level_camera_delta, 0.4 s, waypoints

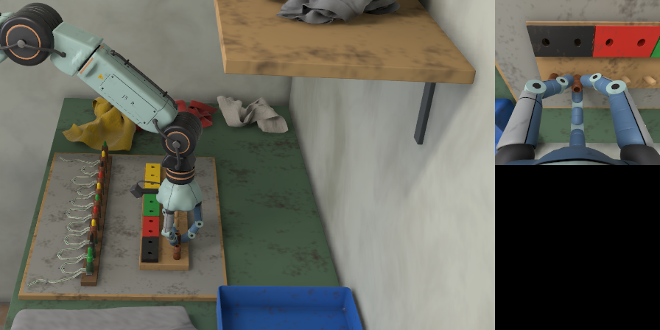R -67 1006 1418, 1 100 0, 42 0 91, 11, tips 0 -14 146, 12 6 146, -11 6 146. Base. Camera 1861, 4 50 87, 100 -8 0

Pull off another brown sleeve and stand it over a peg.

R500503500500500500489t500511495i488491492m511493493
